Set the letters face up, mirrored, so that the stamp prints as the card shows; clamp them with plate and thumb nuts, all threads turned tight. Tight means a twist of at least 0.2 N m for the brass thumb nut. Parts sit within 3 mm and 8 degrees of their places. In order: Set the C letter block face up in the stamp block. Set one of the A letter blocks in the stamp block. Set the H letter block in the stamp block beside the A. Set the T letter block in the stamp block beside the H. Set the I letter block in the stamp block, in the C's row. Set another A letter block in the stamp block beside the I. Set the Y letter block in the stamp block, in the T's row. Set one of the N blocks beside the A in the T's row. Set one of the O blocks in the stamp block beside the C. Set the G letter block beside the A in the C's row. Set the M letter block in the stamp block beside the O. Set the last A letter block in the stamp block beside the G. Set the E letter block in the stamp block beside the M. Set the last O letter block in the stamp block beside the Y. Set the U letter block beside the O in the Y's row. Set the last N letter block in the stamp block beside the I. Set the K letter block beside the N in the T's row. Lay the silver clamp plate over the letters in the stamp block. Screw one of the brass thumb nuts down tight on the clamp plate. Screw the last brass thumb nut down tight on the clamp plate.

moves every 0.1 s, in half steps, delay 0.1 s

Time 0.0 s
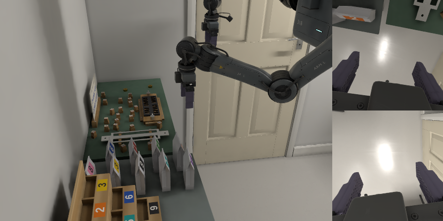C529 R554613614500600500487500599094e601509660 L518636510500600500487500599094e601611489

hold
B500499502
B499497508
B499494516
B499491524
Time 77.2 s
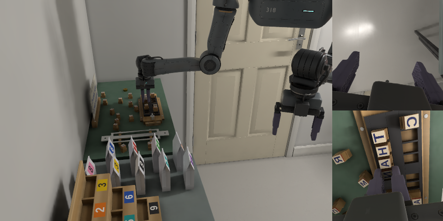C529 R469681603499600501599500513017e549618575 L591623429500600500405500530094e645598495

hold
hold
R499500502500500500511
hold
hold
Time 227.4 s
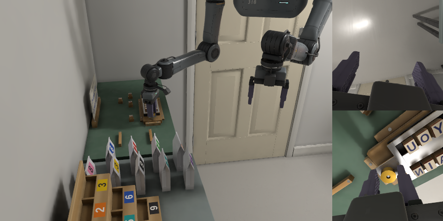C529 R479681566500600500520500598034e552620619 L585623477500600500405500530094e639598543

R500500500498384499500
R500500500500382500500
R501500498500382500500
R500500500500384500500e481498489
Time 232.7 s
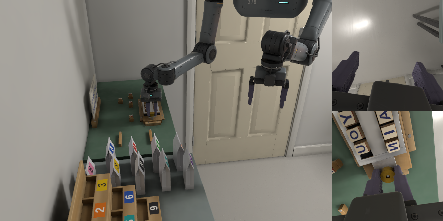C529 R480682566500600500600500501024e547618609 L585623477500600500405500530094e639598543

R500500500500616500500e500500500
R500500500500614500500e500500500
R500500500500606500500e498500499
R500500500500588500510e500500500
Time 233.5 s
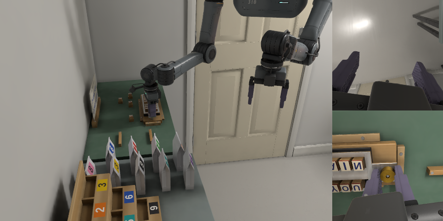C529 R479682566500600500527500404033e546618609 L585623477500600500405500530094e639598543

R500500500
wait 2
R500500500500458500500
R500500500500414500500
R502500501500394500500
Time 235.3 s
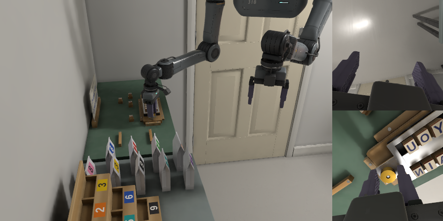C529 R480682566500600500520500598034e553620619 L585623477500600500405500530094e639598543

R500500500500388500500
R500500500501388498500
R501500498501388498500
R498500499498388499500e481498489
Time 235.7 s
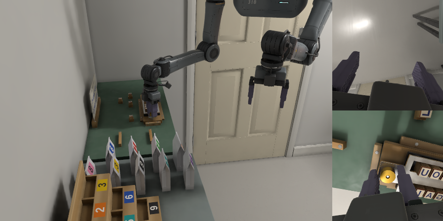C529 R480682566500600500439500579034e551619619 L585623477500600500405500530094e639598543

R500500500498388499500
R500498500500388500500
R501500498500388500500
R500502500500390500500
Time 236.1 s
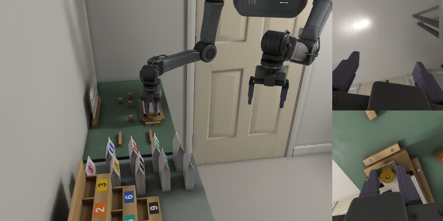C529 R479681566500600500400500505034e547619617 L585623477500600500405500530094e639598543

R499500502500392500500
R500498500500400500500e482498494
R500500500501416498482e492498494
R503502500501452498500
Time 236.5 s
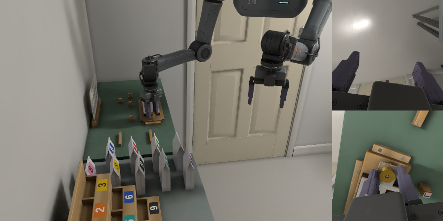C529 R479681566500600500428499431034e542618617 L585623477500600500405500530094e639598543

R500500500500484500500
hold
hold
hold
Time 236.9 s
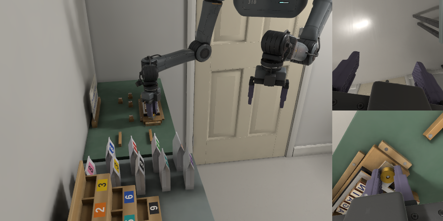C529 R480682566500600500445500417024e541618616 L585623477500600500405500530094e639598543

hold
hold
R500500500500544500500
R500500500500588500500
R500500500500606500500
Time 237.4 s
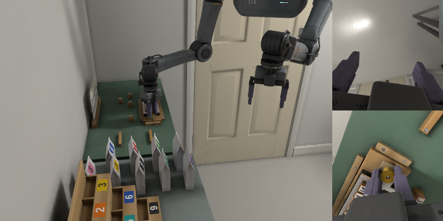C529 R479682566500600500427500431024e542618616 L585623477500600500405500530094e639598543

R500500500500610500500
R500500500500612500500
R502500501500614500500
R502500501500614500500
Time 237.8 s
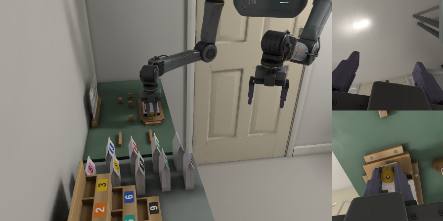C529 R479682566500600500400500508024e548619617 L585623477500600500405500530094e639598543

R502500501500612500500
R500500500500612500500
R500500500500612500500
R500500500500612500500
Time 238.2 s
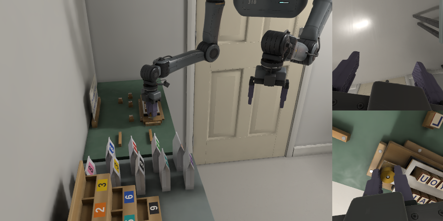C529 R479682566500600500441500581024e552619619 L585623477500600500405500530094e639598543

R500500500500612500500
R501500498500612500500
R501500498500612500500
R501500498500612500500
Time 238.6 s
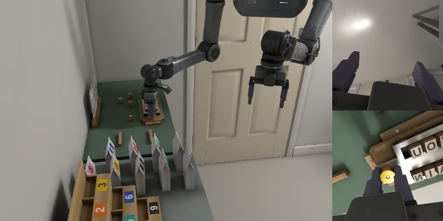C529 R479682566500600500512500599024e553619619 L585623477500600500405500530094e639598543

R501500498500612500500
R501500498500612500500
R501500498498612499500
R501500498498612499500
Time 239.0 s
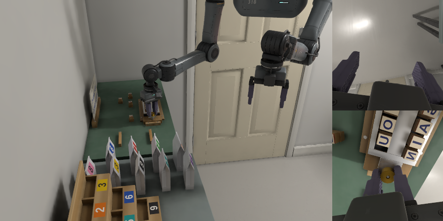C529 R479682566500600500588500547024e551619618 L585623477500600500405500530094e639598543

R501500498500612500500
R500500497500612500500e488498486
R500500497500612500500
R500500500500614500500
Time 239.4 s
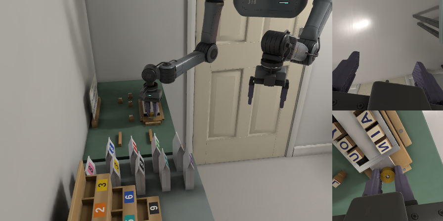C529 R480682566500600500597500475026e549619614 L585623477500600500405500530094e639598543

R500500500500614500500
R500500500500602500500e491496479
R500500500500584500500e495498494
R500500500500552500500
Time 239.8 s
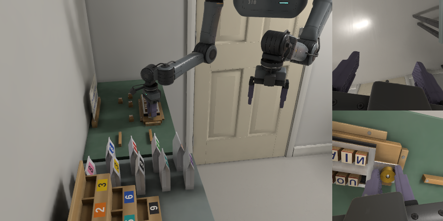C529 R479682566500600500541500409026e547618609 L585623477500600500405500530094e639598543

hold
hold
R500500500500500500510
R500500500500500500508
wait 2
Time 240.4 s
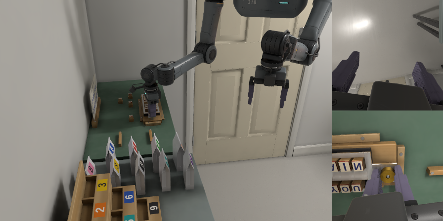C529 R479682566500600500527500404025e547618608 L585623477500600500405500530094e639598543

hold
hold
R500496500
R500482500e485500528
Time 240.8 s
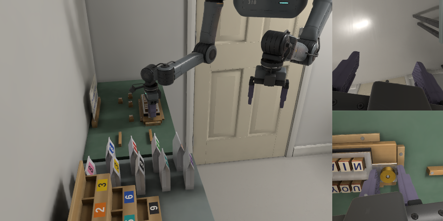C529 R479682566500600500527500404033e547618608 L585623477500600500405500530094e639598543

R500464500500498500500e471502551
R504448505500486500500e461498568
R510438510500472500500
R520428514500454500500
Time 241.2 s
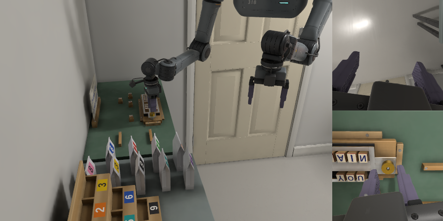C529 R480673567499600500534500406033e541618618 L585623477500600500405500530094e639598543

R527426517500444497500
R523442516500450497500
R515464510500462500500
R508482506500478500500
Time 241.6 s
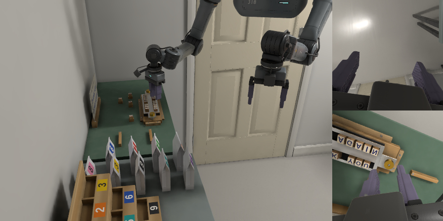C529 R485659570499600500565500424033e533615634 L585623477500600500405500530094e639598543

hold
hold
hold
hold
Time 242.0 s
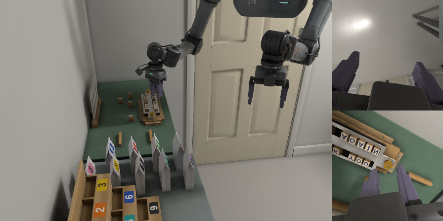C529 R486658571500600500570500428033e533615636 L585623477500600500405500530094e639598543

hold
hold
hold
hold
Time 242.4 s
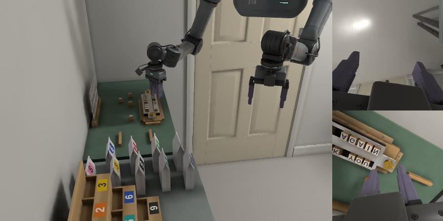C529 R486658571500600500570500428033e533615636 L585623477500600500405500530094e639598543

hold
hold
hold
hold
